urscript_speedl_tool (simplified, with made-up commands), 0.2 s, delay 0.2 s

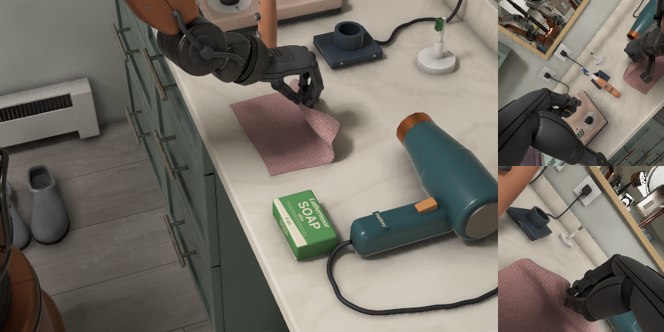R 68 705 875, 31 94 13, 88 -33 34, 0, tips 13 30 104, 18 40 105, 4 38 105, -11 38 102. L -194 476 986, 0 100 0, -94 0 -33, 81, tips 13 10 103, 18 -89 104, 3 -89 105, -11 -90 102. Camera 1587, -1 70 72, 100 1 0

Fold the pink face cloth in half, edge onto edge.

right: speedl(in_tool([-0.007, -0.107, 0.002, -0.49, -0.03, -0.01]), a=5)
right: rq_move(255)
right: set_thumb([0.000, 0.000, 0.000])
right: set_index([0.000, 0.000, 0.000])
right: set_middle([0.000, 0.000, 0.000])
right: set_ring([0.000, 0.000, 0.000])
left: speedl(in_tool([0.000, 0.000, 0.000, 0.00, 0.00, 0.00]), a=5)
left: rq_move(0)
left: set_thumb([0.000, 0.000, 0.000])
left: set_index([0.000, 0.000, 0.000])
left: set_middle([0.000, 0.000, 0.000])
left: set_ring([0.000, 0.000, 0.000])
